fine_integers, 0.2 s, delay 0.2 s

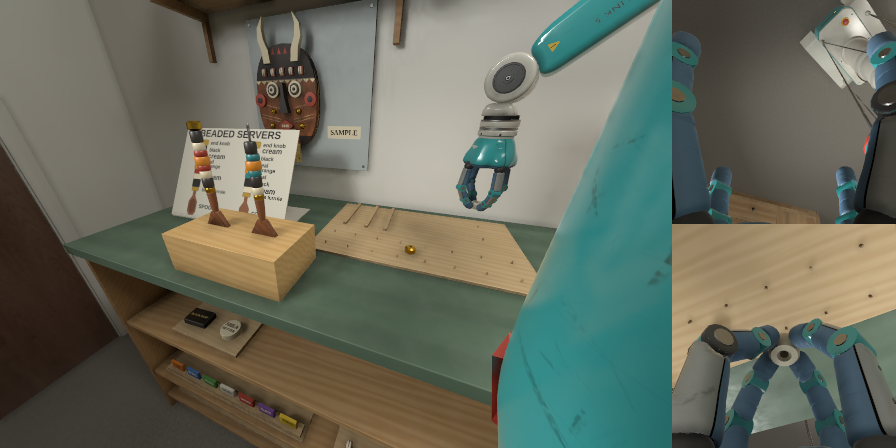R 205 -587 941, -1 0 -100, -66 75 0, 14, tips 0 -14 123, 14 0 123, 0 14 123, -14 0 123. L 454 160 1274, 0 0 -100, 0 -100 0, 126, tips 0 73 123, 73 0 123, 0 -73 123, -73 0 123. Base. Head -49 26. Camera 137 -69 1103, 59 -68 -44, -75 -66 0
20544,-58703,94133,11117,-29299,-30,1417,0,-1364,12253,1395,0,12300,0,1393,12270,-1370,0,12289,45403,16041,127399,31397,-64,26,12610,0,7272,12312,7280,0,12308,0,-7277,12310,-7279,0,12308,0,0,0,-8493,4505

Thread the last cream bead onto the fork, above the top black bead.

26681,-52414,99368,13494,-28278,-136,60,0,-307,11751,-217,0,11435,0,-178,11390,228,0,11420,45415,16047,127392,31392,-66,31,12610,0,7273,12311,7280,0,12308,0,-7278,12309,-7280,0,12308,4,-4,-1,-8491,4505
